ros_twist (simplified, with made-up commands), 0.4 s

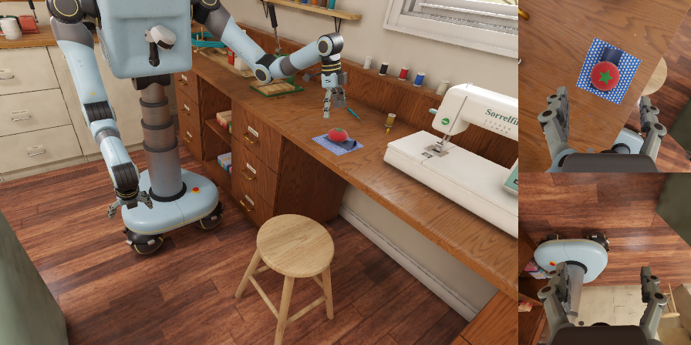R 412 -241 557, -40 0 -92, 0 -100 0, 104. L 610 473 865, 25 10 -96, 39 -92 0, 104. Camera 1282 -321 1295, -66 47 -58, 55 83 6

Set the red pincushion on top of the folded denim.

finished: true
